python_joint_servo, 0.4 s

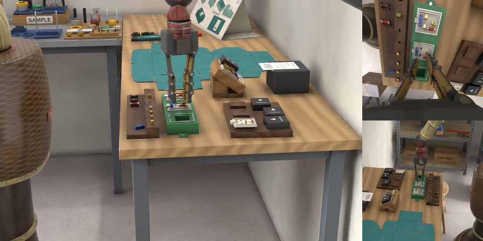R joints 1 20 37 94 0 29 73, 563 -7 76, 0 0 -100, 96 28 0, 25. Torso joints 226. Base. Camera 569 -1565 603, 0 93 -36, 100 0 -1
arm.servo_j([0.016, 0.348, 0.644, 1.632, 0.002, 0.509, 1.266])
arm.gripper.move(0.025)
torso.move(0.226)
base.move(0.000, 0.000, 0.000)

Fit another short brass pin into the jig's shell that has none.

arm.servo_j([0.017, 0.288, 0.672, 1.706, 0.003, 0.468, 0.709])
arm.gripper.move(0.017)
